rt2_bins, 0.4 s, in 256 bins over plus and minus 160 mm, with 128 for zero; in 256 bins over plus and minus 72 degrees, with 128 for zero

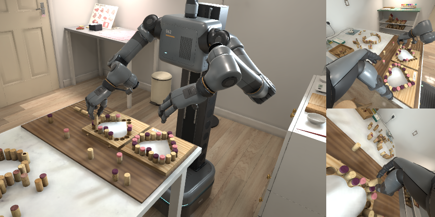R 583 -77 110, 5 -26 -96, 100 -2 6, 7, tips 16 29 123, 25 61 125, 6 45 63, -14 42 56. L 512 329 282, -36 -36 -86, -82 57 10, 96, tips 17 13 122, 29 -106 123, 6 -107 125, -18 -107 121. Base. Camera 1107 771 675, -67 -58 -47, -68 74 6

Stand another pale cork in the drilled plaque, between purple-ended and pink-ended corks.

0 128 129 123 128 128 128 255 128 128 128 128 128 128 128 128 128 128 128 128 128 128 128 128 128 128 0 128 128 128 128 128 128 128 128 128 128 128 128 128 128 128
